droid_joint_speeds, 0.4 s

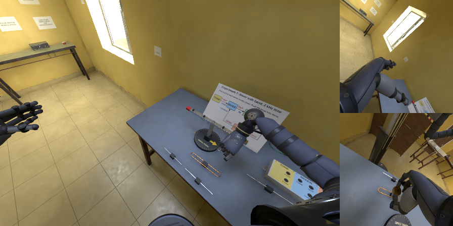R joints 5 58 -10 101 94 -100 -100, 346 -355 170, -1 -1 -100, -48 88 0, 12, tips 17 27 107, 18 64 108, 6 45 62, -10 43 56, -22 42 51. L joints 1 29 40 130 81 -69 64, 458 320 490, 42 -90 -11, -90 -43 4, 96, tips 15 12 123, 21 -106 124, 4 -106 125, -13 -107 122, -28 -104 102. Torso joints 881. Base. Head -12 45. Camera 132 -15 755, 69 -15 -71, -21 -98 0

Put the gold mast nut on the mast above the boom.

[0.03, -0.01, -0.02, -0.02, -0.01, -0.01, 0.00, 1.00, 0.000, 0.000, 0.000, 0.000, 0.000, 0.000, 0.000, 0.000, 0.000, 0.000, 0.000, 0.000, 0.000, 0.000, 0.000, 0.01, 0.00, -0.02, -0.02, -0.01, 0.01, -0.01, 0.00, 0.000, 0.000, 0.000, 0.000, 0.000, 0.000, 0.000, 0.000, 0.000, 0.000, 0.000, 0.000, 0.000, 0.000, 0.000, 0.000, 0.000, 0.000, 0.158, 0.00, 0.00]
